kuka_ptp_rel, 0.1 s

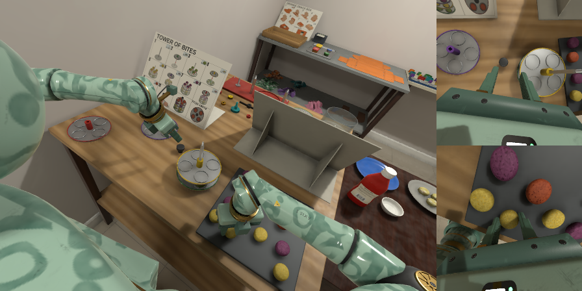R joints 90 60 -95 132 -134 100 13, 370 -231 29, 0 0 -100, 49 -87 0, 39. L joints 94 31 -84 108 90 -89 -105, 553 57 130, 44 -24 -86, -49 -87 -1, 46. Torso joints 275. Base. Camera 98 -188 605, 70 13 -70, 34 -93 16

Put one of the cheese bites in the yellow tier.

R: GRIP(37.5)
L: PTP_REL {A1 -0.88, A2 1.94, A3 0.69, A4 -1.99, A5 -0.15, A6 1.47, A7 -3.45}
